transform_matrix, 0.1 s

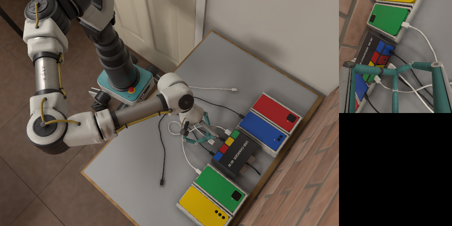R 669 -218 13, 57 -9 -81, -80 13 -58, 0, tips 0 -3 164, 7 3 168, -6 3 168. Camera 718 -478 955, -24 28 -93, 85 52 -6
matrix: -0.161 -0.803 0.573 0.669 -0.987 0.131 -0.095 -0.218 0.001 -0.581 -0.814 0.013; gripper: 0.000; thumb: 0.000 -0.003 0.164; index: 0.007 0.003 0.168; middle: -0.006 0.003 0.168

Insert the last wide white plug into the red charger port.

matrix: -0.161 -0.803 0.574 0.671 -0.987 0.131 -0.094 -0.218 0.000 -0.581 -0.814 0.013; thumb: 0.000 0.001 0.162; index: -0.004 -0.002 0.161; middle: 0.004 -0.003 0.161
